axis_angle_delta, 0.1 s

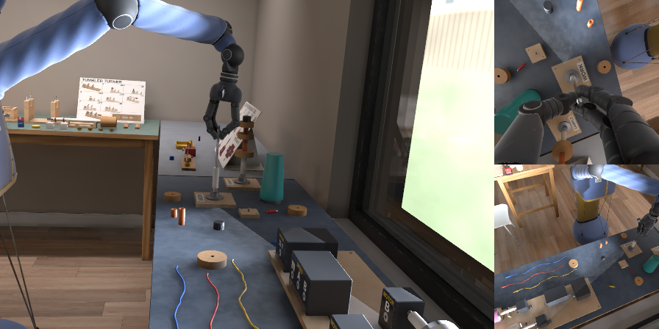R 876 -51 241, -10 -1 -99, -91 41 9, 0, tips 0 -9 175, 15 9 178, -15 0 174. Base. Camera 685 -1747 529, 17 96 -22, 99 -15 7

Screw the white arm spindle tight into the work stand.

position: 0.2 0.0 0.1; rotation: 0.01 0.01 -1.00 23.6; thumb: 0.0 2.5 -1.4; index: 0.0 -2.2 -1.2; middle: 0.0 -1.3 -0.8
base: 0.0 0.0 0.0
